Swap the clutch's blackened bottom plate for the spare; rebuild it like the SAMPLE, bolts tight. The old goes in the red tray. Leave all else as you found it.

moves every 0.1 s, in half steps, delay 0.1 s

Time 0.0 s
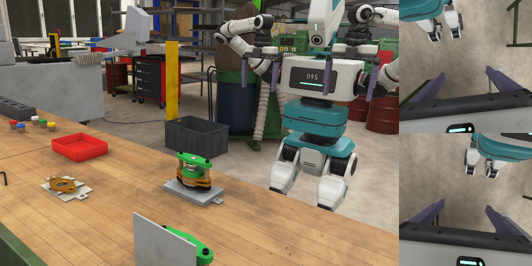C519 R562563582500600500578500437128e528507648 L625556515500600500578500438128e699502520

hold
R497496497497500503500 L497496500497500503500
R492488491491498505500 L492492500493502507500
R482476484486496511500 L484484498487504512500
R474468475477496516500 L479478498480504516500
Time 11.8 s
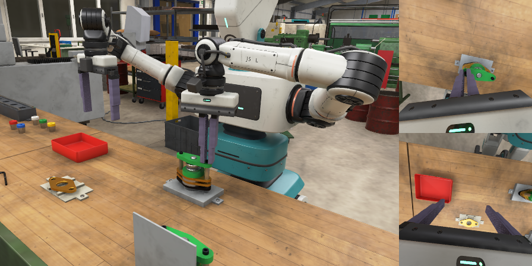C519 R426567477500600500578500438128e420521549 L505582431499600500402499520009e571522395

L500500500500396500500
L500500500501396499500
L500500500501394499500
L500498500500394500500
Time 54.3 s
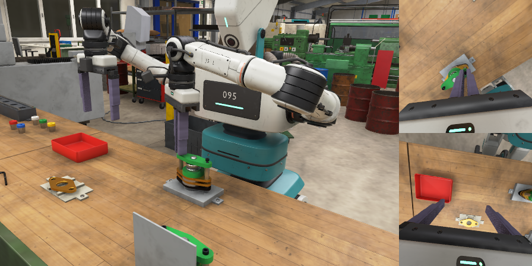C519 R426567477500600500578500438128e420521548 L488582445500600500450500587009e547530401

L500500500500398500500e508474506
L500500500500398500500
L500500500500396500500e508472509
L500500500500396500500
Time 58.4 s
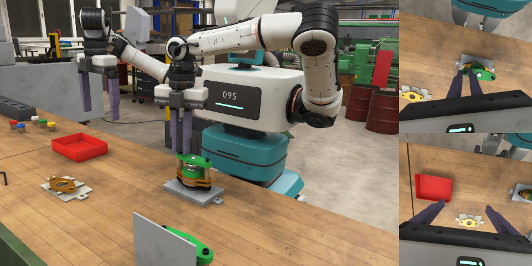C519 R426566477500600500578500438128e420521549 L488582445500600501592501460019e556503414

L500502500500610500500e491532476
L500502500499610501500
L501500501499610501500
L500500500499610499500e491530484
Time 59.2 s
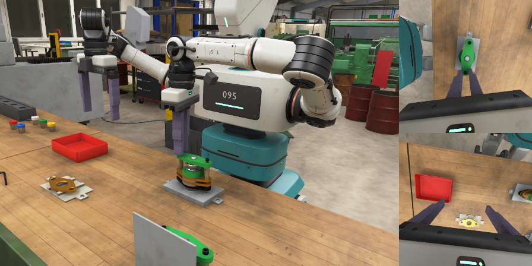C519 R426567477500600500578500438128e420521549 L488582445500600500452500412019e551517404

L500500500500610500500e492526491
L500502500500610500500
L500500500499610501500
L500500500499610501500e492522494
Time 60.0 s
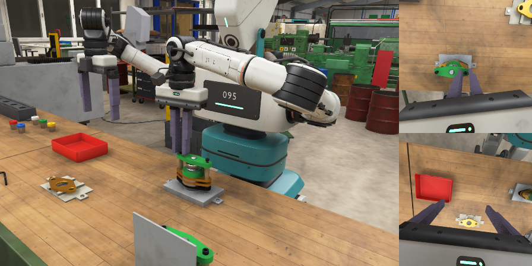C519 R426567477500600500578500438128e420521548 L488582445500600501416499555019e547529401

L500500500500558500481
L500500500500534500500e500500500
L500500500500516500500
hold
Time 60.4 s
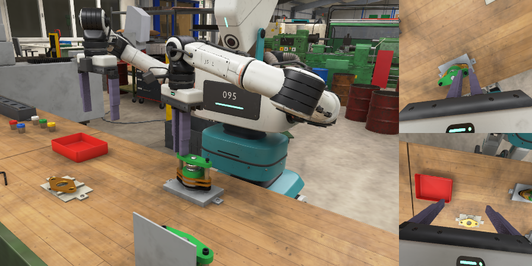C519 R426567477500600500578500438128e420521549 L488582445500600500443500582011e547531400

hold
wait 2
L500500500500454500500e506482503
L500500500500410500500
L500500500500394500500
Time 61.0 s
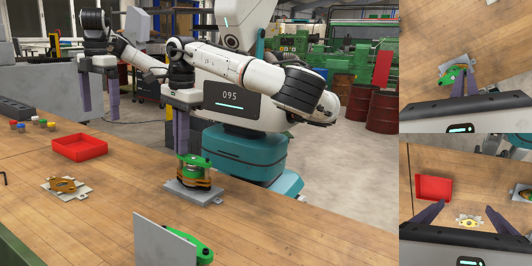C519 R426567477500600500578500438128e420521548 L488582445500600501433500574009e547529401

L500500500500392500500e510472507
L500500500500390500500
L500500500499390499500
L500500500500392500500e508470512
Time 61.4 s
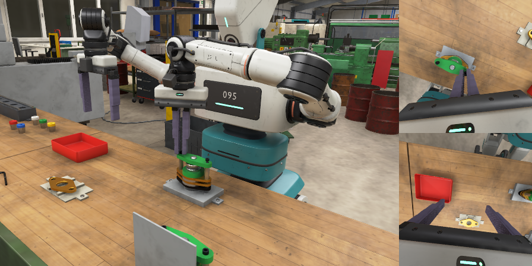C519 R426567477500600500578500438128e420521548 L488582445500600500400500502009e549524402

L499500501500392500500
L499500501500390500500
L499500501500390500500e508468514
L497500500500392500500
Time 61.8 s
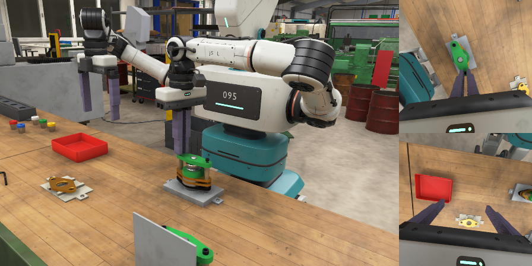C519 R426567477500600500578500438128e420521548 L488582445500600500430500428009e551518404

L497500500500392500500e509468516
L497500500500392500500
L497500500500390500500e511466520
L499500499500390500500
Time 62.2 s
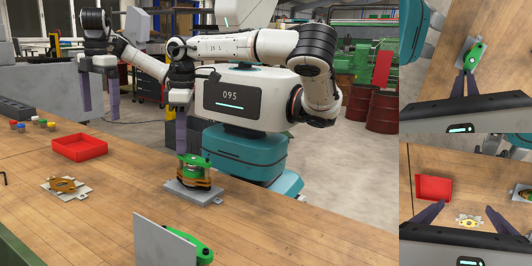C519 R426566477500600500578500438128e420521548 L488582445500600500504500400009e553511408

L499500499499392501500e509466524
L499500499499392501500
L499500499500390500500e508464531
L499500499500390500500
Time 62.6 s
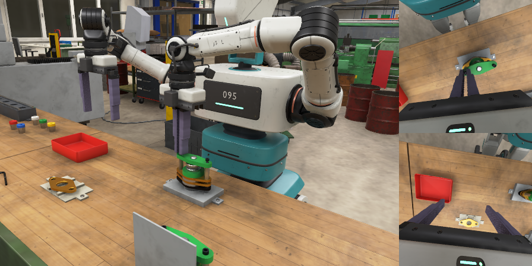C519 R426567477500600500578500438128e420521549 L488582445500600500576500435009e555504412

L499500499500392500500
L499500499499392499500e506464538
L499500499499392499500
L499498499497392500500e506466547
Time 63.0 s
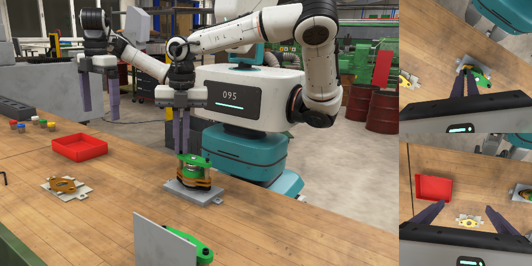C519 R426566477500600500578500438128e420520548 L488582445500600501599500512009e557497420

L500498497499396501500
L500498497499416501500e503474538
L500498497500442500510
L499498499499468499500e500496508
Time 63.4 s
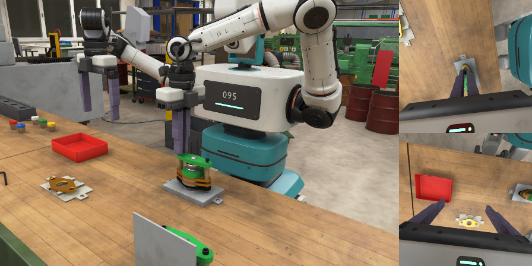C519 R426566477500600500578500438128e420521549 L488582445500600501565500576009e558490428

L500500497497486500500
L500500497499496501500
L501500501500500500500
hold
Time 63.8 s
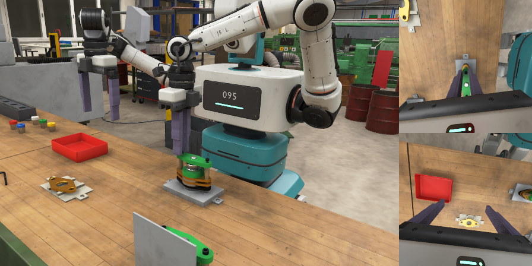C519 R426567477500600500578500438128e420521548 L488582445499600500552500585019e558490430

hold
L500500500
hold
hold
L500500500500544500500
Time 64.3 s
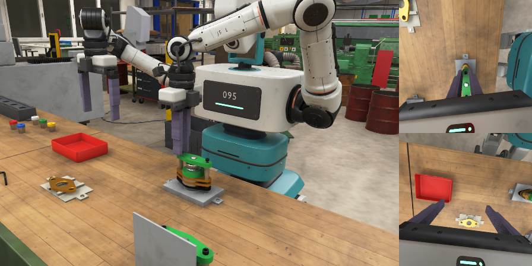C519 R426567477500600500578500438128e420521548 L488582445500600500552500585019e557490430

L500500500500590500500e498524460
L500500500500606500500
L500500500500606500500
L500500500500608500500e494532462
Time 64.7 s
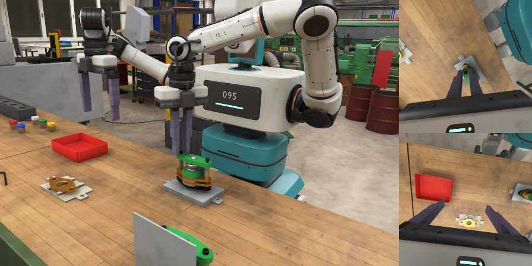C519 R426567477500600500578500438128e420521549 L488582445500600500593500538019e557494423

L500500500500608500500
L500500500500606500500
L500502500500606500500e492532472
L500502500500608500500
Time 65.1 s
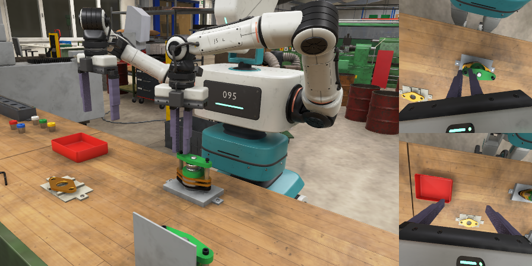C519 R426567477500600500578500438128e420521549 L488582445500600500591501459019e556502414

L500500500500608500500
L500500500500606500500e491530479
L500500500499606501500
L500500500499608501500
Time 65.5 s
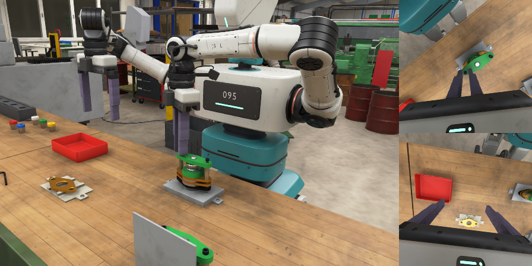C519 R426567477500600500578500438128e420521549 L488582445500600501534501406019e554509409

L500500500499608499500e489530486
L500500500499606499500
L501500501500606500500e490528487
L500500500500608500500
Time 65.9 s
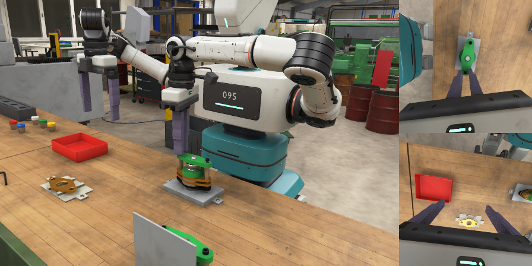C519 R426567477500600500578500438128e420521548 L488582445500600500455500411019e552516405

L500500500500608500500e490526490
L500502500500606500500
L500500500500606500500
L500500500500608500500e492524494
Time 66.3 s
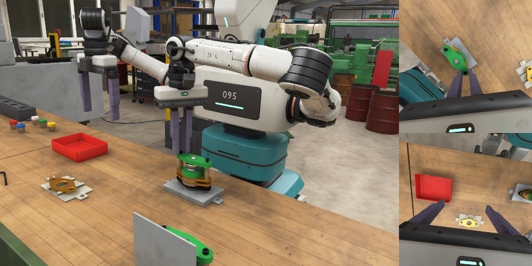C519 R426567477500600500578500438128e420521549 L488582445500600500404500470019e550522402

L500500500499608501500
L500500500499608501500
L500500500500604500500e493518496
L500502500500582500500
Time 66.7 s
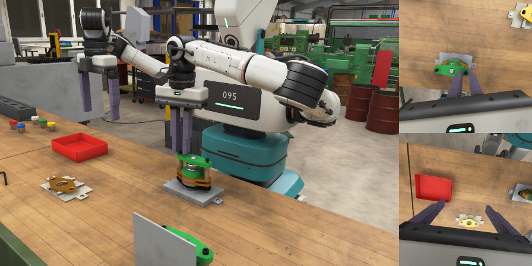C519 R426567477500600500578500438128e420521548 L488582445500600500413500549019e548528401

L500500500500556500481
L500500500500532500500
L500500500500516500500
hold
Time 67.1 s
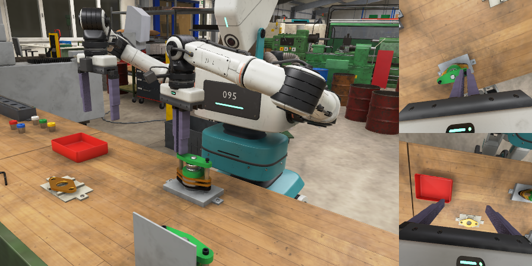C519 R426567477500600500578500438128e420521549 L488582445500600500437500578008e547530401

hold
hold
hold
L500502500500454500500
L500500500500408500500e507480504
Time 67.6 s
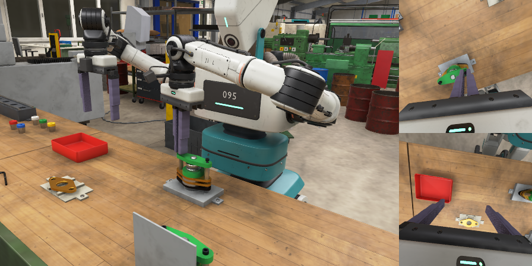C519 R426567477500600500578500438128e420521549 L488582445500600500435500576008e547531401

L500500500500392500500
L500502500500390500500e508474506
L500502500500390500500
L500500500500390500500e510472507
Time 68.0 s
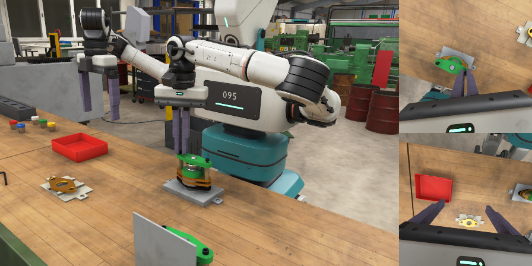C519 R426566477500600500578500438128e420521548 L488582445500600500400500505008e549526401

L500500500500392500500
L499500501500392500500e510470510
L499500501500390500500
L497502500500390500500e510470513
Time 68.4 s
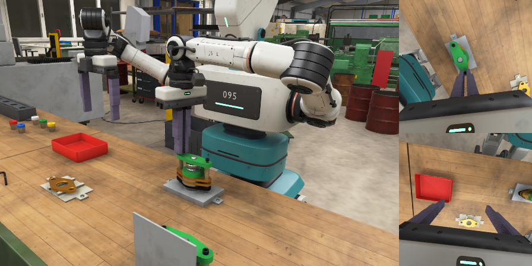C519 R426566477500600500578500438128e420521549 L488582445500600500428500430008e551520403

L497502500500390500500
L497502500500390500500e511468514
L497500500500392500500
L499500499500392500500e511468520
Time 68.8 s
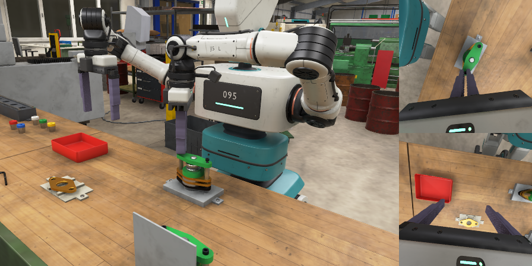C519 R426566477500600500578500438128e420520549 L488582445500600500503500400008e552513406

L499502499500390500500
L499502499499390501500
L499502499499390501500e508464526
L499502499500390500500
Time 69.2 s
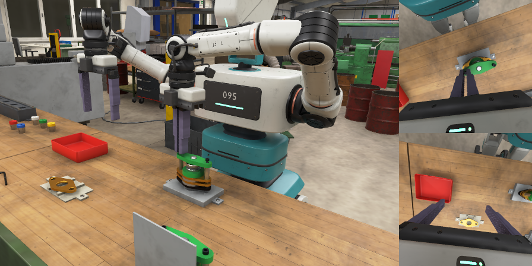C519 R426566477500600500578500438128e420521548 L488582445500600500575500434008e555507411

L499500499500390500500e508464531
L499500499500392500500
L499502499500392500500e506464538
L499502499499390499500
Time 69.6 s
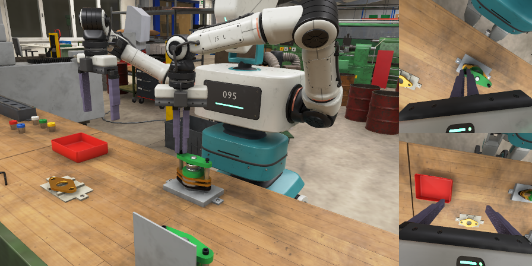C519 R426567477500600500578500438128e420521549 L488582445500600501599500510008e556499417

L500502497499390499500
L500500497500396500500e504470545
L500500497499418501500
L500502497497444500511
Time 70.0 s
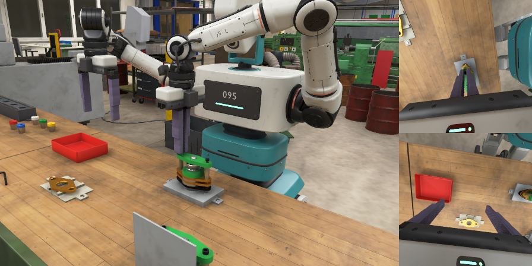C519 R426567477500600500578500438128e420521549 L488582445500600501563499578008e557492426

L500502497499468499500
L500502497499484499500
L500502500
hold
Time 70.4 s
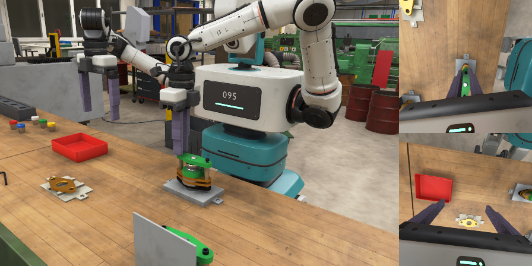C519 R426567477500600500578500438128e420521548 L488582445500600500544500590019e557490430

hold
hold
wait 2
L500500500500546500500
L500500500500590500500e500524459
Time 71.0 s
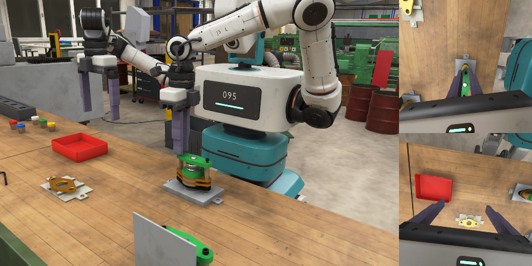C519 R426567477500600500578500438128e420521548 L488582445500600500544500590019e557490430

L500500497500608500500
L500500500500610500500e497530456
L500500500500608500500
L500500500500608500500e494532464
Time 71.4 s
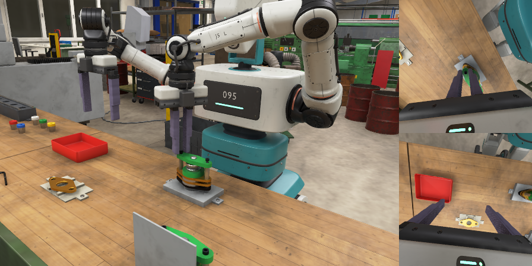C519 R426566477500600500578500438128e420521549 L488582445500600500594500535019e557496421

L500502500500608500500
L500500500500610500500
L500500500500610500500e491532473
L500500500500608500500
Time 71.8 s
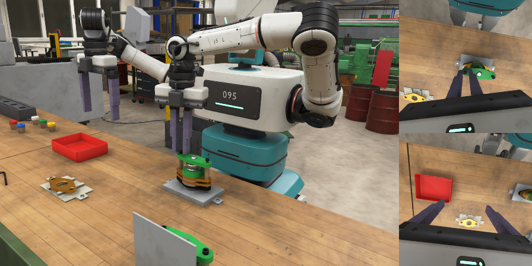C519 R426567477500600500578500438128e420521549 L488582445500600500590500456019e555504413

L500500500500608500500
L500502500500610500500e491532481
L500502500499610499500
L500500500497608500500
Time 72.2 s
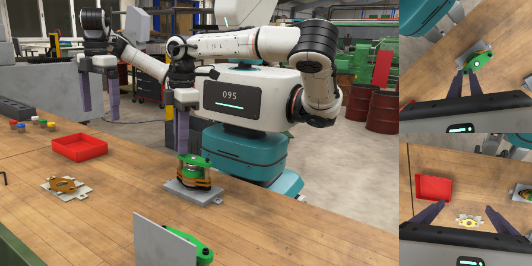C519 R426567477500600500578500438128e420521549 L488582445500600501529501404019e554511408

L500500500500608500500e491528484
L500500500500610500500
L500500500500610500500
L500502500500608500500e490528490
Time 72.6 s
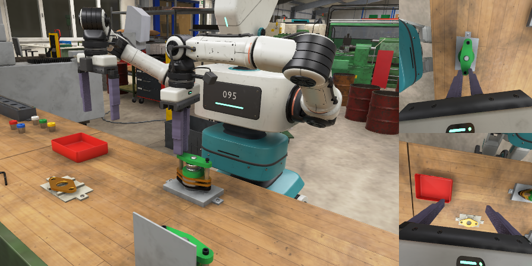C519 R426566477500600500578500438128e420520549 L488582445500600500449500414019e551517404

L500500500500608500500
L501500501500610500500
L500500500500610500500e492524494
L500500500500610500500
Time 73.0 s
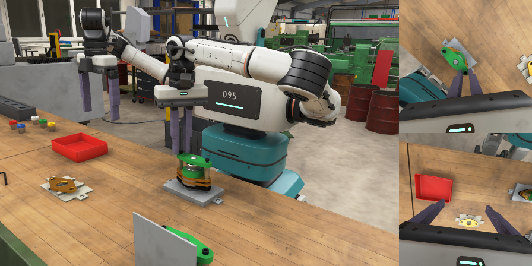C519 R426567477500600500578500438128e420520549 L488582445500600500402500479019e549524402

L500500500499610501500
L500500500499604501500e493522496
L500500500500582500500
L500500500500556500481
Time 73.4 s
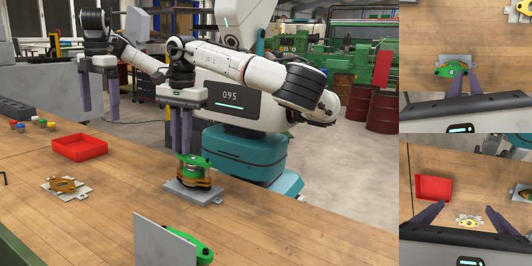C519 R426567477500600500578500438128e420521548 L488582445500600500417500556019e547529401

L499500501500532500500
L500500500500516500500
L500502500500506500500
L500502500
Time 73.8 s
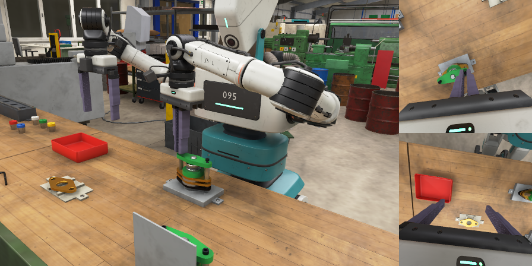C519 R426567477500600500578500438128e420521548 L488582445500600500437500578008e546531401

hold
hold
hold
hold
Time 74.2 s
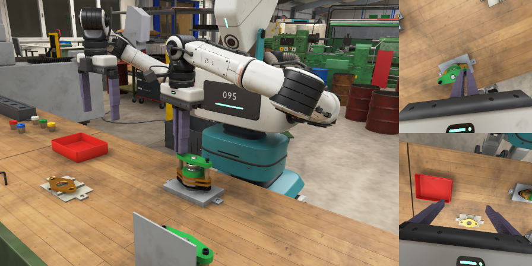C519 R426567477500600500578500438128e420521548 L488582445500600500437500578008e546531401

L500502500500454500500e506488500
L500502500500408500500
L500502500500392500500e510474504
L500502500500392500500
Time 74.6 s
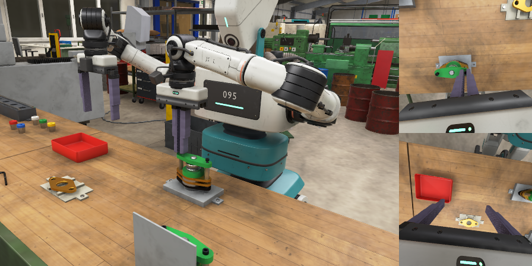C519 R426567477500600500578500438128e420520549 L488582445500600500410500544008e547529401

L500502500500390500500e511472506
L500502500500390500500
L500502500500390500500
L500502500500390500500e510472510
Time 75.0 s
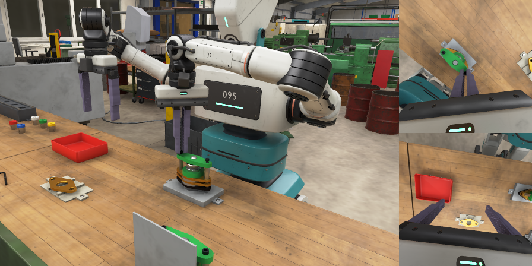C519 R426567477500600500578500438128e420521549 L488582445500600500407500464008e549523402

L500502500500390500500
L497502500500390500500e511468512
L497502500500392500500
L497502500500392500500e511468514
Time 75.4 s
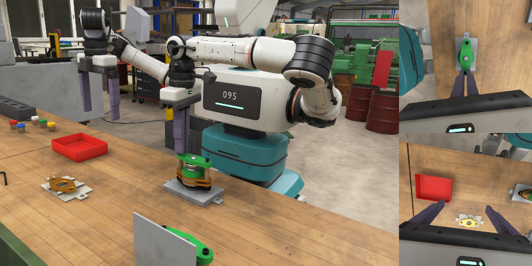C519 R426566477500600500578500438128e420521548 L488581445500600500463500407008e551517405

L499502499500390500500
L499502499500390500500
L499502499500390500500e511466520
L499502499500390500500
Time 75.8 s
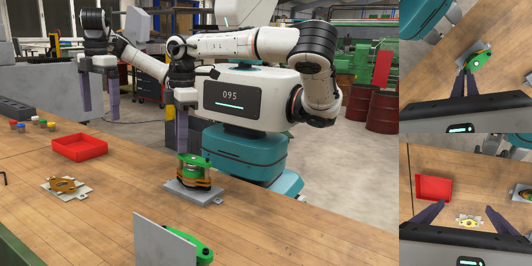C519 R426567477500600500578500438128e420521549 L488581445500600500543500410008e553511408

L499502499499390501500
L499502499500392500500e509464530
L499502499500392500500
L499502499499390499500
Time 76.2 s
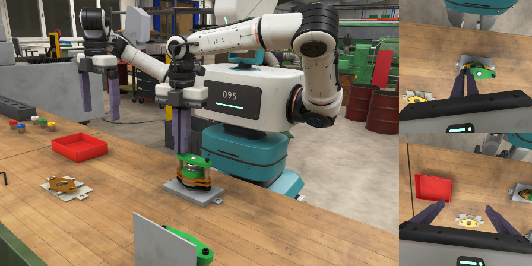C519 R426567477500600500578500438128e420521549 L488581445500600501595500470008e555503413

L499502499499390499500e506464538
L499502499500390500500
L499502499499390501500
L500502497497396500500e504468545
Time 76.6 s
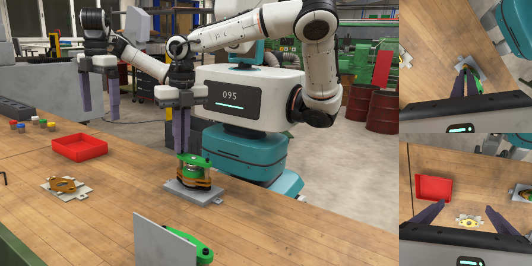C519 R426567477500600500578500438128e420521548 L488581445500600501587500550008e557496421

L500502497499418499500
L500502497500444500511
L499502499500468500500
L499502499497484500500
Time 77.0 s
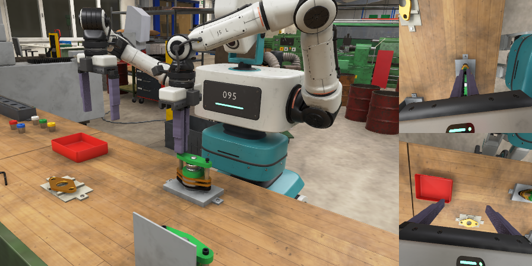C519 R426567477500600500578500438128e420521548 L488581445500600501548499588008e558491428

hold
hold
hold
L501498501
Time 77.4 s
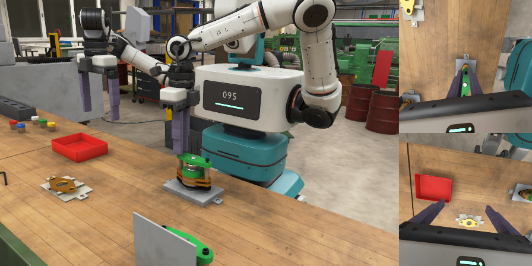C519 R426567477500600500578500438128e420521548 L488582445500600500544500590019e557490429

hold
hold
hold
L500500500500546500500e499510482
L500500500500592500500
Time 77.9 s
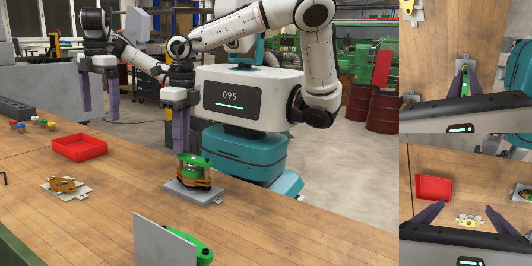C519 R426567477500600500578500438128e420521548 L488581445500600500544500590019e558490429

L500502500501608499500e496530455
L500502500500608500500
L500500500500610500500
L501500499500610500500e494534464
